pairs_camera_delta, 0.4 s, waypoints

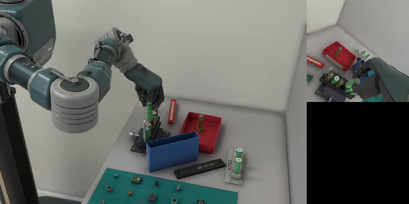R -11 4 1124, 1 84 54, 97 12 -21, 11, tips 15 32 124, 24 58 125, 7 59 126, -10 43 56, -22 42 51. Base. Camera 1568, 0 -84 -54

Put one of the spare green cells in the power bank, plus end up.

position x=+1 y=+32 z=+20 rotation rx=+0.5 ry=+0.0 rz=+0.1 grip=-11 thumb thumb_x=+1 thumb_y=+11 thumb_z=-3 index index_x=-1 index_y=-5 index_z=-2 middle middle_x=+0 middle_y=-5 middle_z=-2 ring ring_x=+0 ring_y=+0 ring_z=+0 little little_x=+1 little_y=-1 little_z=+1 | base forward=+0 left=+0 turn_left=+0.0
